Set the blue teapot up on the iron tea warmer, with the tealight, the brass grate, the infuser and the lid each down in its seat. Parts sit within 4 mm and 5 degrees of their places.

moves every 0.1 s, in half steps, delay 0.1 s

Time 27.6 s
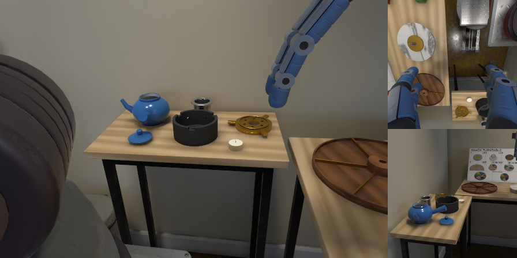C526 R534519312500600500401500515126t518426647i518574647m482574647r482426647e454413287

hold
R499506506500502500500t500504500i500496500m500496500r500504500
R496514514500508500500t500507500i500493500m500493500r500507500
R494526534500518500500t500510500i500490500m500490500r500510500
R491536555500528500500t500510500i500490500m500490500r500510500
R486546580500540500500t500509500i500490500m500490500r500510500
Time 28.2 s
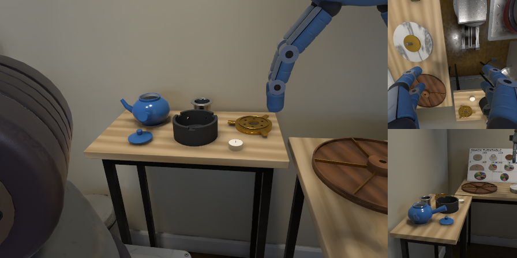C526 R533523317501600500403501525114t518435647i518565647m482565647r482435647e456413288

R481554600500552500500t500507500i500489500m500489500r500511500
R480558611502558501500t500505500i500489500m500489500r500511500
R478560614502560501500t500505500i500489500m500489500r500511500
R477562616503562499500t500506500i500489500m500489500r500511500
R478562617503562499500t500507500i500489500m500489500r500511500
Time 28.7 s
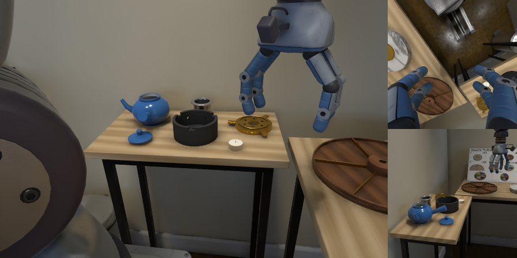C526 R527538345500600499427501568087t518446647i518549647m482549647r482451647e470414299

R479562615503560499500t500508500i500489500m500489500r500511500
R479564615502560501500t500509500i500489500m500489500r500511500
R480568613502560501500t500509500i500488500m500488500r500512500
R481570612503560499500t500509500i500489500m500489500r500511500
R481572605503556499500t500509500i500495500m500495500r500505500
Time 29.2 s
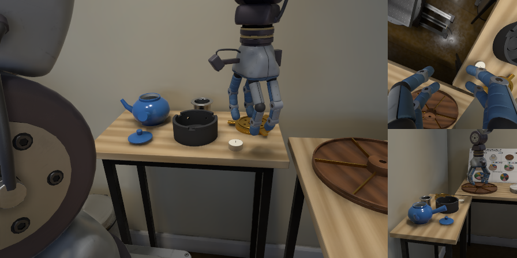C526 R522555375500600499475501597058t518458647i518533647m482533647r482467647e482422323

R481572596503550499500t500509500i500496500m500496500r500504500
R486568580503542499500t500510500
R490562561503532499500t500506500
R495552536502520501500t500502499i500497499m500497499r500503499
R499538518502510501500t500502500i500500499m500500499r500500499
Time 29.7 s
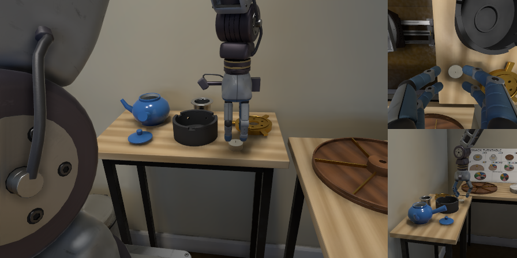C526 R518573397501600500513500599040t518471647i518527647m482527647r482473647e488436345

R499520506t500502500
Ri500501500m500501500r500499500
R500500500
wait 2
R503504499
R506510497
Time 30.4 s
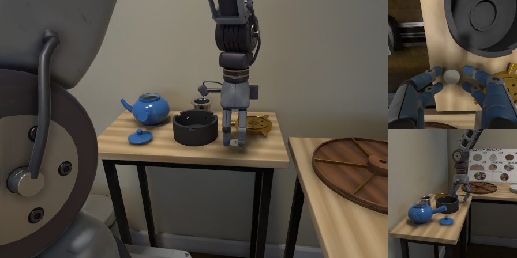C526 R518577398500600500516500599038t518473647i518527646m482527646r482473646e490439349

R507514495
R504514498t500501500
R503512499t500504500i500497500m500497500r500503500
R500508500t500508500i500493500m500493500r500507500
R500506500t500510500i500490500m500490500r500510500
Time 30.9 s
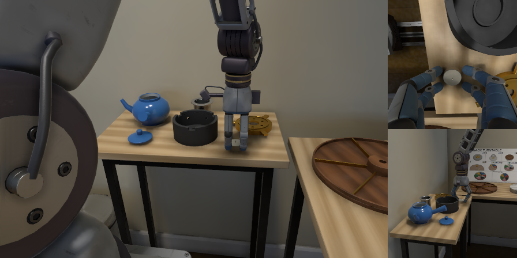C526 R519580397500600500516500599036t518474647i518527646m482527646r482473646e491441350

Rt500506500i500490500m500490500r500510500
Rt500505500i500495500m500495500r500505500
Rt500502500i500499500m500499500r500501500
Rt500507497i500494497m500494497r500506497
Rt500510496i500487495m500487495r500513495
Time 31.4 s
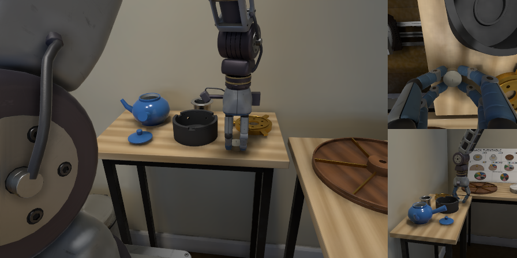C526 R519581397500600500516500599019t518483647i518518647m482518647r482482647e491441351

Rt500511495i500485494m500485494r500514494
R500492500t500510496r500513495
R500480500m500486494
R496458502r500513495
R493438505
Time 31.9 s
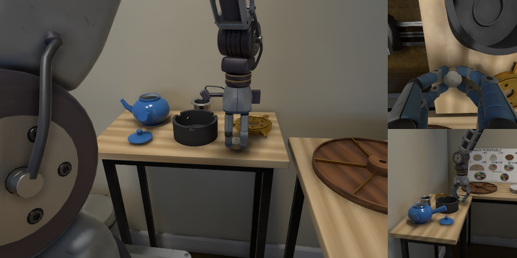C526 R519580397500600500516499599014t519486646i518516646m482517646r482484645e491440350

R475426520
R447430539
R424448555
R415470562
R419488559
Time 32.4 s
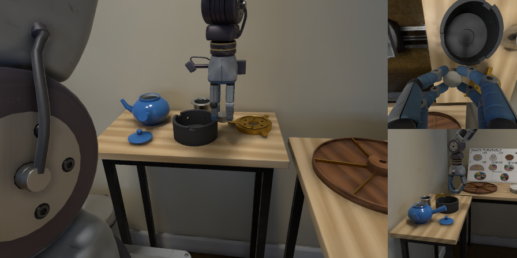C526 R508562405500600501516499599014t520486646i518516645m482516645r482484645e481433345

R432502549
R454510536
R473516519
R489512507
R496506502
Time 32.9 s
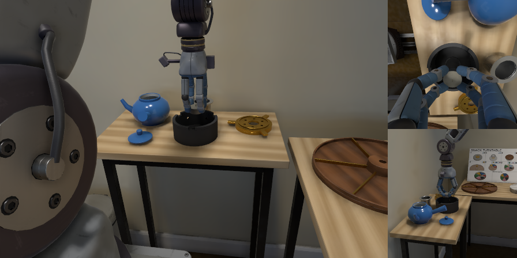C526 R493563416500600500516500599014t520486646i518516645m482516645r482484645e474435351

hold
hold
hold
R500506500
R497516501499500497500
R497530501
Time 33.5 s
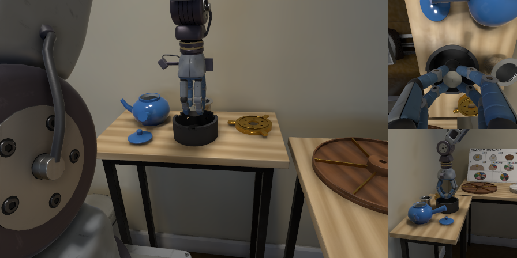C526 R493564417500600501516499599013t520486646i518516645m482516645r482484645e474436351

R498540499
R501544498t498508497i501487495m501486495r501513495
R500540500i501487495m501486495r501513495
R502534501i501487495m501486495r501513495
R500526500i501487495m501486494r501513495
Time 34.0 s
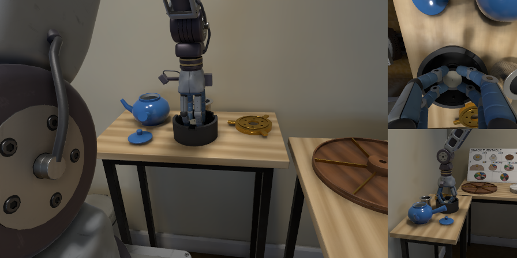C526 R492574417501600500516500599014t519486646i518516645m482516646r482484645e474440357

R500518500t499509496i501487495m501486494r501513495
R500510500i501487495m501486494r501513495
Ri501487495m501486495r501513495
Ri502487495m502486495r502513495
Ri502487495m502486495r502513495
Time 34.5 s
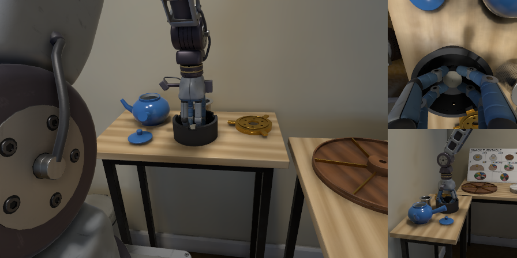C526 R492578417501600500516500599013t519486646i518516645m482516645r482484645e475443359

Ri502487495m502485494r502513495
R500502500t499507497i501490496m501489496r501510496
Rt500502499i500497499m500496499r500503499
R500502500t500499500i500501500m500501500r500499500
hold
Rt500499500i500501500m500501500
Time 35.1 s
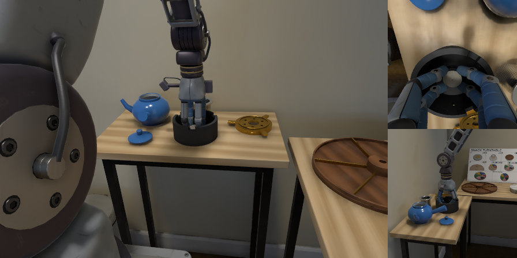C526 R492578417501600500516500599016t519485646i518517646m482518646r482483646e475443359

Rt500499500m500501500r500499500
Rt500497500i500503500m500503500r500497500
Rt500496500
R500498500i500503500m500503500r500497500
R500488500t500499500
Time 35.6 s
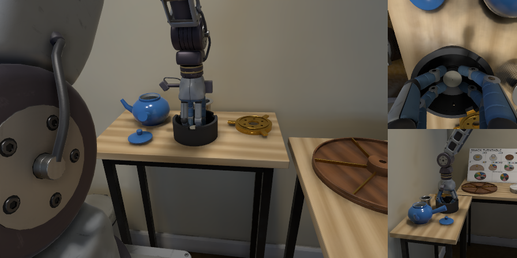C526 R492578417501600500516500599021t519481646i518519645m482521646r482481646e475443359

R502474501t500499500i500504500r500497500
R507454500499498497500t499494500i500507500m500505500r500494500
R521440500499494495500t499490501i500510501m500509501r500491501
R548438500498488487500t499487501i500512501m500512501r500488501
R578448501498482480500t500487501i500512501m500513501r500488501
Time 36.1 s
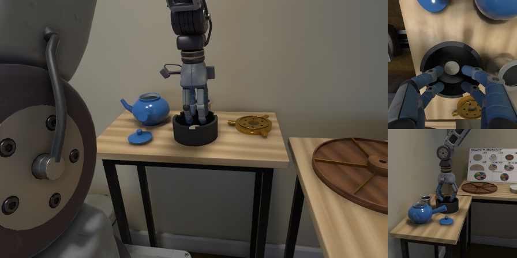C526 R496568417504600500513500599038t518474646i518528646m482527647r482473646e474438355

R598464499497478473500t500488500i500512500m500513500r500487500
R609482499499474469500t500491500i500509500
R614498499500472468500i500505500m500505500
R614512499502474469500r500498500
R602528499503476471500
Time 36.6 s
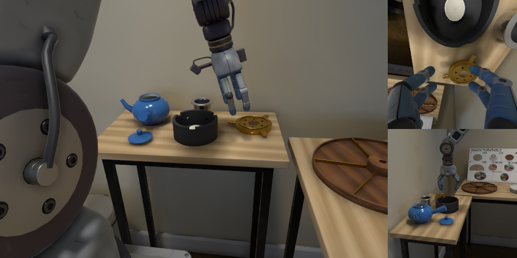C526 R524561417529596503490500600066t518459647i518541647m482541647r482459647e479437351

R588540500505478475500
R563548499504484481500
R540548498503490488500
R521540500
R507526500502498497500
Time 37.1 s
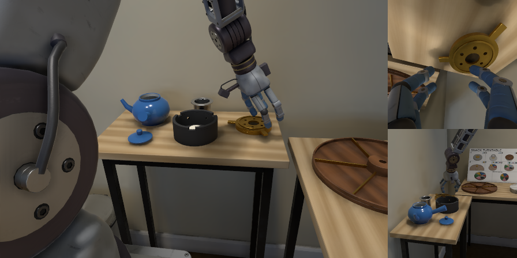C526 R542572417543590511475500597066t518459647i518541647m482542647r482459647e488443355

R500512500
hold
hold
R500502500
R499508502
R497516501
